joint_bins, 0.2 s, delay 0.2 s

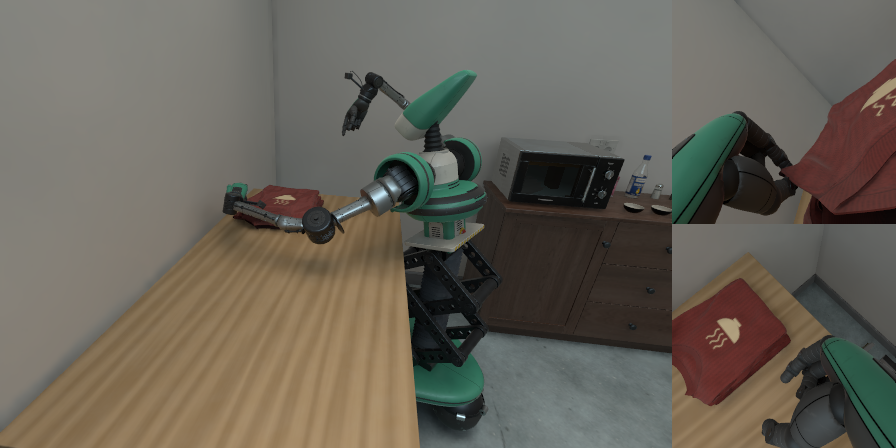R joints 128 27 -70 93 104 -96 114, 462 36 1166, -22 64 -73, 76 -36 -54, 27, tips 15 18 124, 15 76 125, 6 43 74, -10 40 66, -21 39 59. L joints 52 54 -18 58 128 -60 -83, 666 419 893, 55 -41 -73, -49 54 -68, 0, tips 15 -39 123, 17 -55 124, 7 -45 63, -10 -43 56, -22 -42 51. Torso joints 164. Base. Camera -498 1199 1434, 59 -69 -42, -75 -66 4

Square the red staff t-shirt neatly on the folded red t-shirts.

128 128 128 128 128 128 128 72 128 128 128 128 128 128 128 128 128 128 128 128 128 128 128 132 132 124 135 121 129 136 0 128 128 128 128 128 128 128 128 128 128 128 128 128 128 128 128 128 128 128
